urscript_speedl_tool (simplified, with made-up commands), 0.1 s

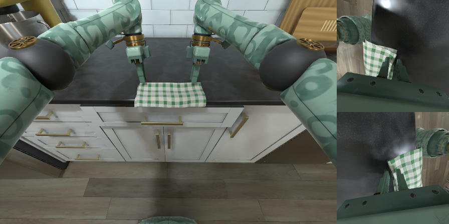R 103 308 436, -8 97 -25, 0 -25 -97, 20. L -103 307 435, 9 96 -25, 0 25 97, 19. Base. Head 0 50. Camera 505, 0 77 64, 100 0 0

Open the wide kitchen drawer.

right: speedl(in_tool([-0.002, -0.041, -0.041, 0.20, 0.02, -0.01]), a=5)
right: rq_move(208)
left: speedl(in_tool([-0.014, 0.039, -0.039, -0.19, 0.01, 0.01]), a=5)
left: rq_move(210)
set_base([0.000, 0.000, 0.00])
set_head([0.00, 0.00])
